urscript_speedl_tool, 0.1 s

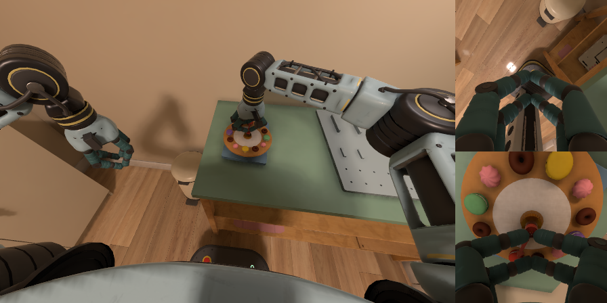R 71 395 406, -2 99 11, -98 0 -18, 4, tips 19 -10 109, 19 10 109, -19 5 107, -19 -5 107. L -284 332 228, 1 100 0, 83 -1 56, 0, tips 18 5 130, 19 -8 131, -19 -7 130, -19 6 130. Base. Camera 454, 0 80 61, 100 0 0

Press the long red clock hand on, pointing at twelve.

speedl(in_tool([0.002, 0.000, 0.025, 0.00, 0.00, 0.00]), a=5) # right
rq_move(255) # right
set_thumb([0.000, 0.000, 0.000]) # right
set_index([0.000, 0.000, 0.000]) # right
set_middle([0.000, 0.000, 0.000]) # right
set_ring([0.000, 0.000, 0.000]) # right
speedl(in_tool([0.000, 0.000, 0.000, 0.00, 0.00, 0.00]), a=5) # left
rq_move(255) # left
set_thumb([0.000, 0.000, 0.000]) # left
set_index([0.000, 0.000, 0.000]) # left
set_middle([0.000, 0.000, 0.000]) # left
set_ring([0.000, 0.000, 0.000]) # left
set_base([0.000, 0.000, 0.00])
